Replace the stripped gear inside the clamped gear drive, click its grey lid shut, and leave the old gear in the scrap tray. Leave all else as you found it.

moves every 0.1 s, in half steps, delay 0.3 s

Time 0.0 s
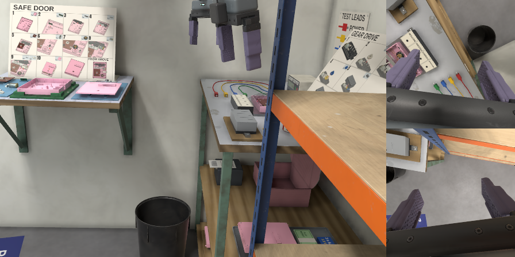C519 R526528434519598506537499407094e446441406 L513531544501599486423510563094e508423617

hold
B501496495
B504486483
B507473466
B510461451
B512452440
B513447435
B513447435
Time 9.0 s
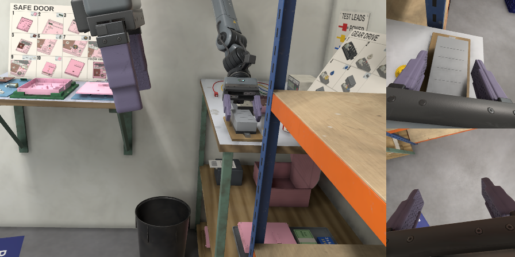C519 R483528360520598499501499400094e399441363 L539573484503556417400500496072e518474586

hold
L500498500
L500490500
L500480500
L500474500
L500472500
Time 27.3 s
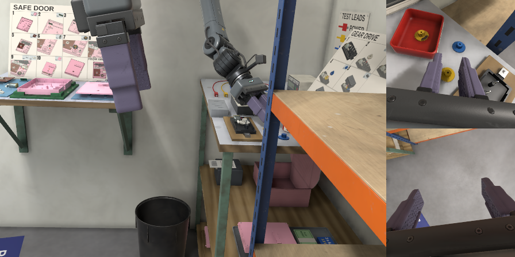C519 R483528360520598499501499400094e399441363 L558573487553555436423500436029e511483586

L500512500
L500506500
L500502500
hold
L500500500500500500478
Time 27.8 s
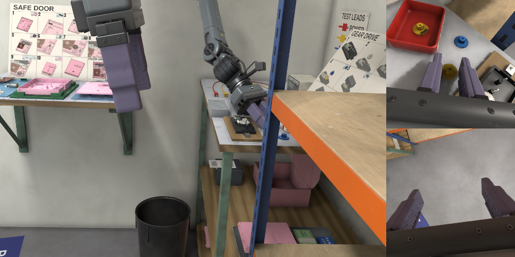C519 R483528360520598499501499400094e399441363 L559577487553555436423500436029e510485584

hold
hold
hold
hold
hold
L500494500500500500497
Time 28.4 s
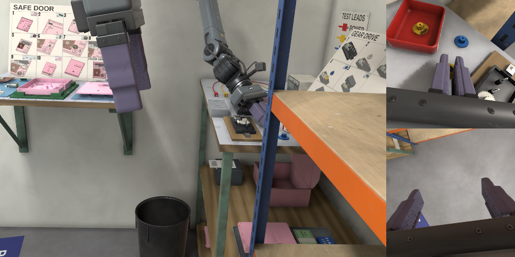C519 R483528360520598499501499400094e399441363 L559577487553555436423500436010e510485584

L500484500500500500497
L500478500500500500497
L501476502
L500482500
L500492500
hold
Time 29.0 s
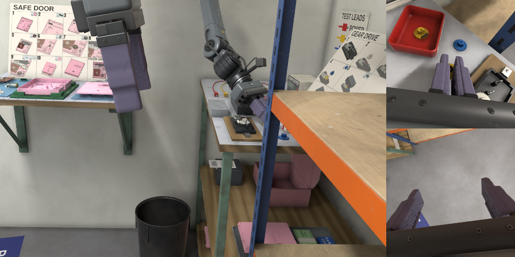C519 R483528360520598499501499400094e399441363 L559573487553555436423500436010e511483586

hold
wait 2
L497490499
L495478499
L486468496500502500500
L474466492500506500500
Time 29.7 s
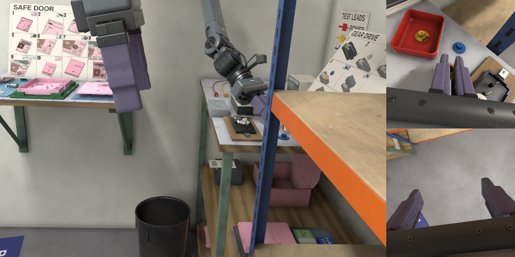C519 R483528360520598499501499400094e399441363 L558571487553555436423500436010e512482587

L452474486500512500500
L438488481500514500500
L441502482498512501500
L449512484498512501500
L469518490
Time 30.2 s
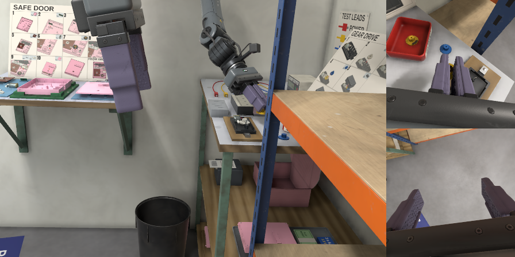C519 R483528360520598499501499400094e399441363 L549564484548556432419501442010e512479592

L489518497
L499510498
hold
L500500500
hold
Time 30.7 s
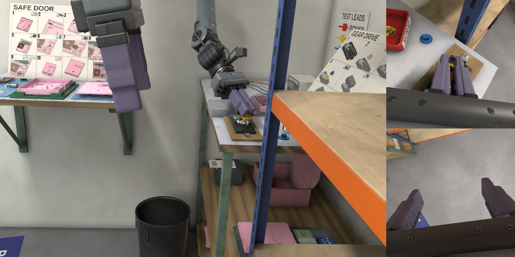C519 R483528360520598499501499400094e399441363 L541568482545555430416500446010e511481590

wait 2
L500502500
L500506500
L500508500
L500510500
L498512501
L499512503
L501510502
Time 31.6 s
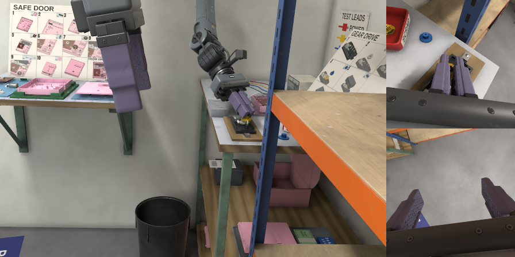C519 R483528360520598499501499400094e399441363 L542569482545555429416500446010e510482589

L500508500502500499497
L500504500502500499519
L500502500
hold
hold
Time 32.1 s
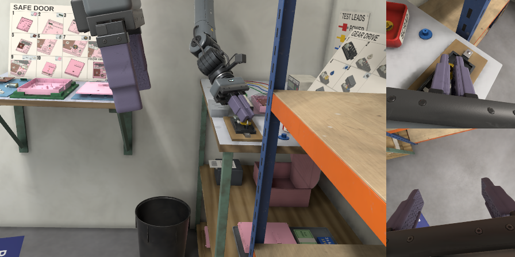C519 R483528360520598499501499400094e399441363 L541572482545555430416500446010e510483588

hold
hold
hold
hold
L500490500
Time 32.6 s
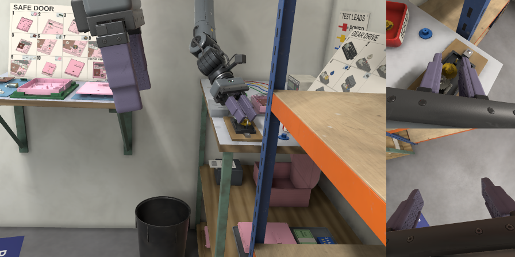C519 R483528360520598499501499400094e399441363 L541572482545555430416500446029e510483588

L504478500
L521476492500498500500e515484498
L541480483498494501500
L568486470497490499500
L583494463499486498500
L581506464500488500500
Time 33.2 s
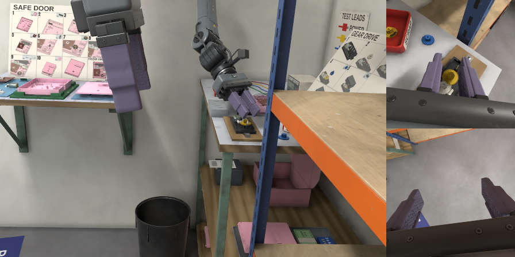C519 R483528360520598499501499400094e399441363 L546567480546555430417500445029e512481588

L570516468500490500500
L544522481500492500500
L518522492
L504514500
L501504502
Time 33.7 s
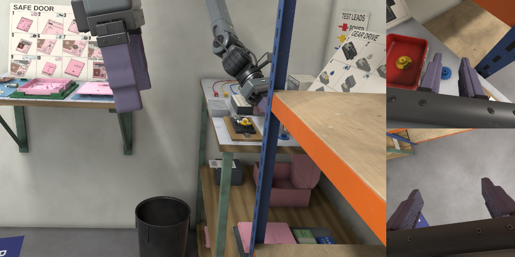C519 R483528360520598499501499400094e399441363 L565570471553554435423500437029e514484574

hold
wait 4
L501500502
hold
hold
hold
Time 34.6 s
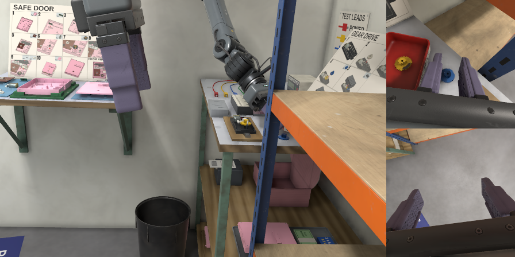C519 R483528360520598499501499400094e399441363 L566572472554554435423500436029e513485573

L500508500
L500516500
L499522498
L500522500
L498518501
L500512500
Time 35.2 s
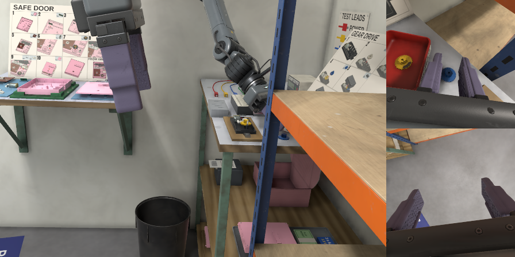C519 R483528360520598499501499400094e399441363 L566574472554554435423500436029e512486571

L500506500
hold
hold
L500500500500500500478
hold
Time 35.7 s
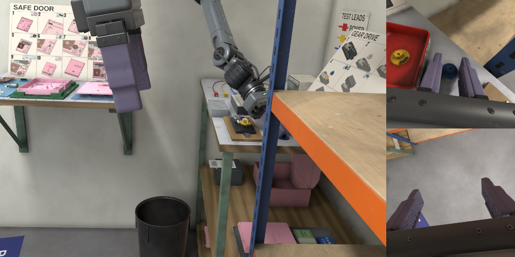C519 R483528360520598499501499400094e399441363 L566577472553554435423500436029e511488570

hold
hold
hold
hold
L500494500500500500497
L500486500500500500497
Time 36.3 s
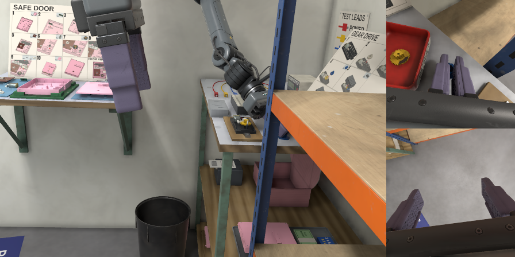C519 R483528360520598499501499400094e399441363 L566577472553554435423500436011e511488570

L501478502500500500497
L501476502500500500497
L500482500
L499492498
hold
hold
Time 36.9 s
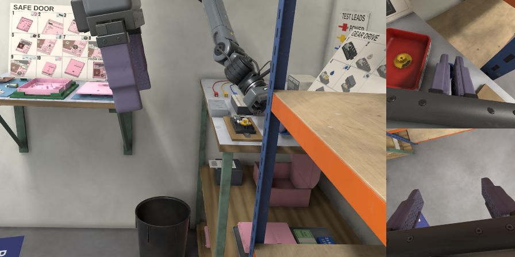C519 R483528360520598499501499400094e399441363 L566573472554554435423500436011e513485573

hold
hold
L498486501
L494472501
L481462504500502500500
L460458507500506500500
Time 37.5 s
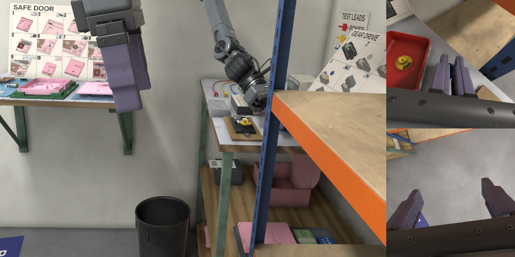C519 R483528360520598499501499400094e399441363 L566572472553554435423500436011e513485574

L433470516500512500500
L413488521500514500500
L413504518500514500500e490498531
L429514514498512501500e490502518
L461518509e491508505
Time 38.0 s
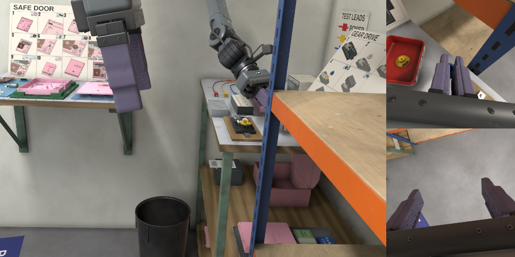C519 R483528360520598499501499400094e399441363 L555563475550554432419500441011e514480585

L481520504500502500500
L495514499
hold
hold
L501500502
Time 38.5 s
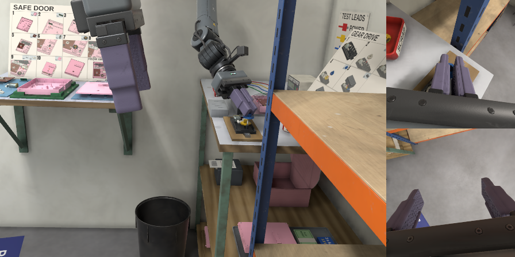C519 R483528360520598499501499400094e399441363 L541567477545554429416500446011e512482587

hold
L500504500
L500508500
L500510500
L501510502
L499512503
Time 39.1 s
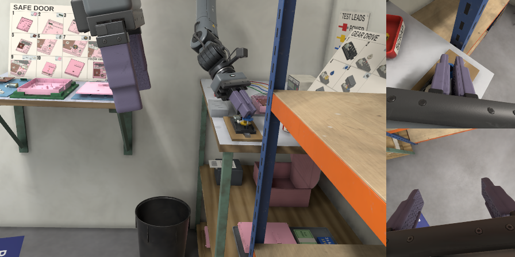C519 R483528360520598499501499400094e399441363 L541568477545554429416500446011e511482586

L499512503
L499510503
L501506502500500500519
hold
hold
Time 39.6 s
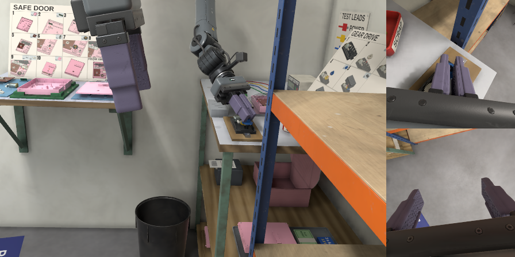C519 R483528360520598499501499400094e399441363 L542570477545554429416500446011e511484585

L499500503502500499500
hold
L499500498
hold
hold
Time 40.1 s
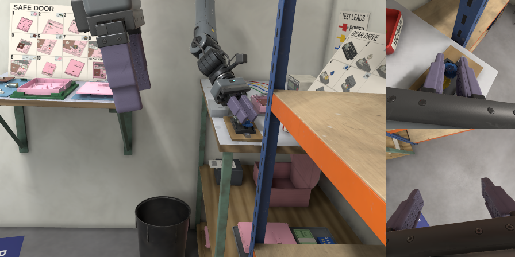C519 R483528360520598499501499400094e399441363 L541571478545554429415500447030e511484585

hold
L500490500
L498480504500502500500
L493476520500506500500
L487478540500512500538
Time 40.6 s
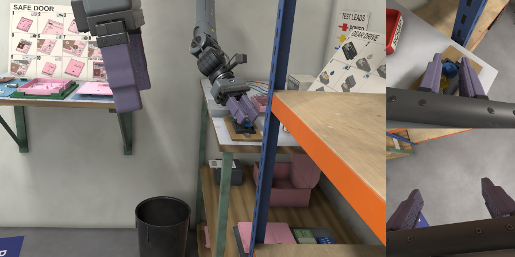C519 R483528360520598499501499400094e399441363 L541571477545554429415500447030e511484585

L478482566500522500500
L472488583501528502500
L467494594501530502500
L463498596500532500500
L464502597502534499500
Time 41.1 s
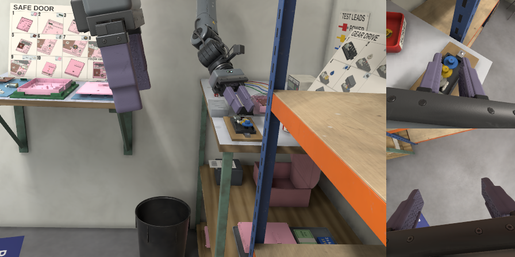C519 R483528360520598499501499400094e399441363 L538565488536555424410500457030e512474599

L466504596503532501500
L471508584501528502500
L475512568501524502500
L482516548500516500500e500488507
L491516528500510500500
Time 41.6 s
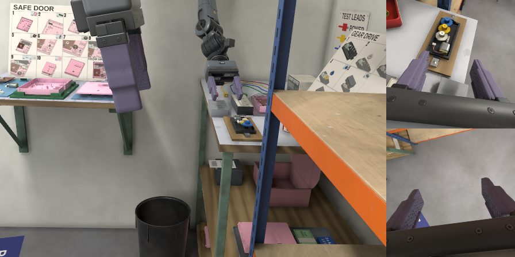C519 R483528360520598499501499400094e398441363 L528565514513556418401501485068e508463614

L497510511
hold
hold
hold
L500512500
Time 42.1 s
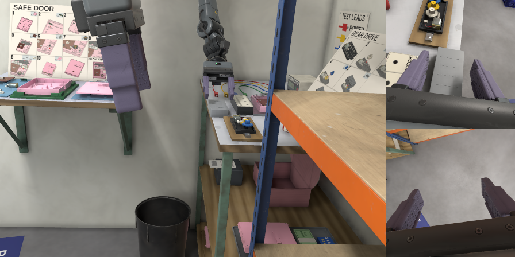C519 R483528360520598499501499400094e399441363 L525568524503556417400500496068e508461615

L497522499
L497528499
L500530500
L500526500
L500518500
hold
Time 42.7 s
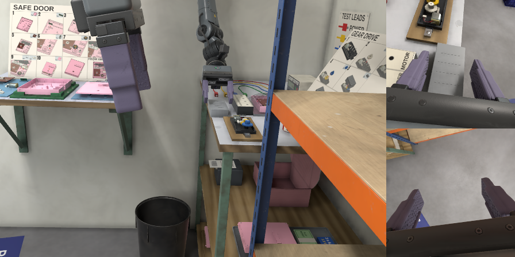C519 R483528360520598499501499400094e399441363 L524573524503556417400500496068e508465612

hold
L500500500
L500500500500500500477
hold
hold
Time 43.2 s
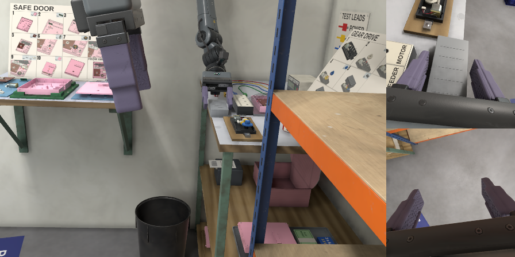C519 R483528360520598499501499400094e399441363 L524576524503556417400500496068e508467611

hold
hold
hold
L500496500
L500490500
L500482500
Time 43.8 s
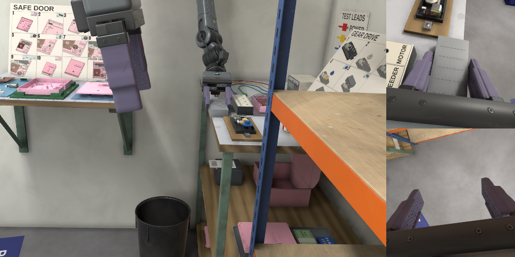C519 R483528360520598499501499400094e399441363 L524576524503556417400500496057e508467611

L500470500
L500468500
L500476500
L500488500
L500494500
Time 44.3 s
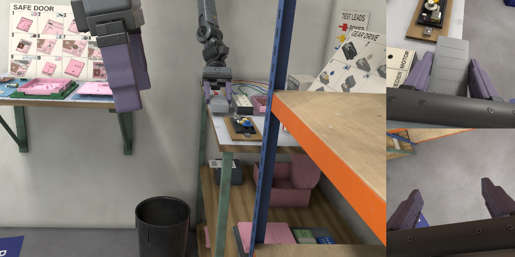C519 R483528360520598499501499400094e399441363 L524571524504556417400500496057e508463614

hold
hold
hold
L501488495
L505476488
L514470469
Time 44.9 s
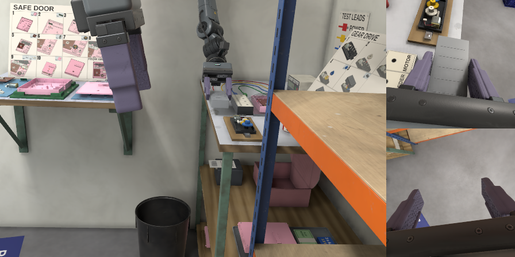C519 R483528360520598499501499400094e399441363 L524569524503556417400500496057e508462615

L520470444
L529476418
L532486405
L535496398
L536502403e536522428
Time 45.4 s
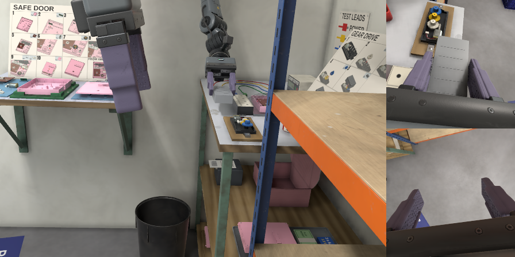C519 R483528360520598499501499400094e399441363 L528562515503556417400500496057e512460612

L531508415
L526512429
L516518456
L507520477
L503514494
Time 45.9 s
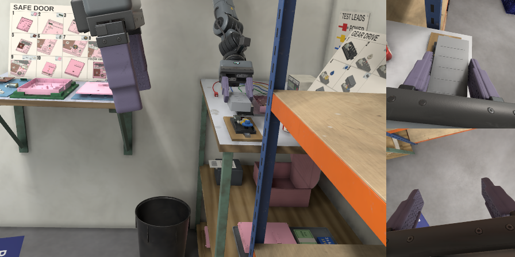C519 R483528360520598499501499400094e399441363 L537562489503556417400500496057e520467594

L502504499
hold
hold
L500508500
L500518500
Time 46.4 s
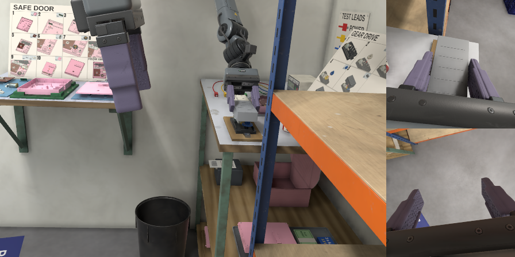C519 R483528360520598499501499400094e399441363 L539566484503556417400500496057e520469590

L499524498
L498524501
L501520502
L500516500
L500516500
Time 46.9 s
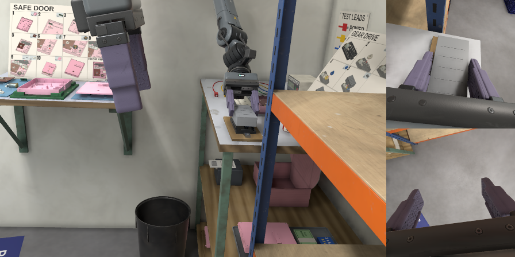C519 R483528360520598499501499400094e399441363 L539570484503556417400500496057e519472588

L498514501
L498518501
L498520501
hold
L498518501
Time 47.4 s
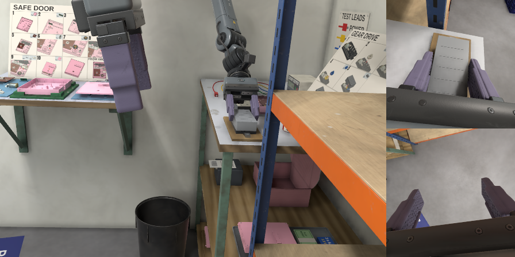C519 R483528360520598499501499400094e399441363 L539572484503556417400501496057e518474587

L498514501
L498508501
L498502501
L498498501
L498496501
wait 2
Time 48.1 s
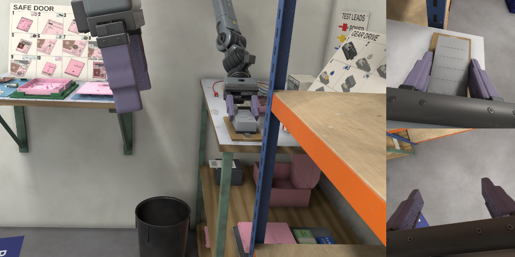C519 R483528360520598499501499400094e398441363 L539573484504556417400501496057e518474587

L500500500500500500500
hold
hold
hold
L498500501500500500517
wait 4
